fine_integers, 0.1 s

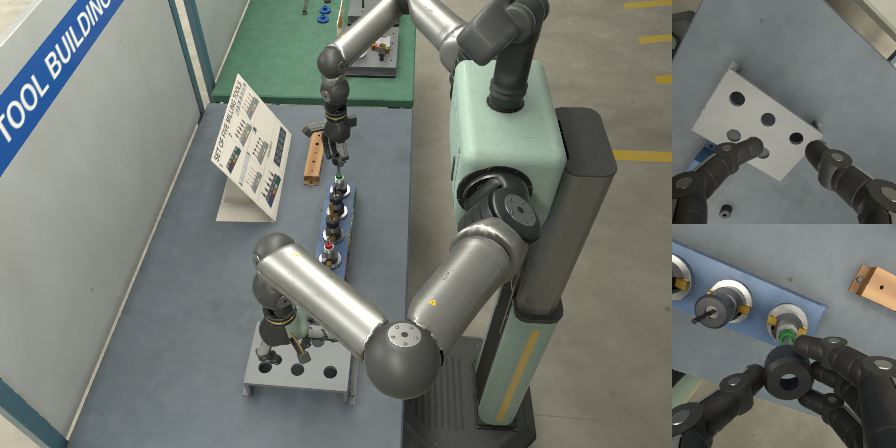R 417 -336 222, 1 0 -100, 44 -90 0, 33, tips 0 -23 144, 23 17 145, 0 28 147, -23 17 145. L 453 350 316, 1 0 -100, 85 52 1, 32, tips 0 26 145, 23 -103 129, 0 -24 146, -23 -102 129. Base. Camera 259 891 1346, 9 -65 -75, -99 -9 -5
41740,-33632,22233,30604,7054,109,3254,0,-2250,14435,2303,1659,14499,0,2774,14704,-2303,1695,14493,45269,34967,31561,15323,27332,40,3177,0,2585,14502,2303,-10294,12869,0,-2362,14643,-2303,-10223,12935,0,0,0

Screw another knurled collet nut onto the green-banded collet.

41759,-33665,21660,30599,7056,107,1788,0,-1314,14163,2303,1735,14509,0,1195,14303,-2303,1534,14455,45237,34960,31574,15316,27324,27,3232,0,2578,14498,2303,-10326,12821,0,-2373,14637,-2303,-10220,12939,-1,15,4
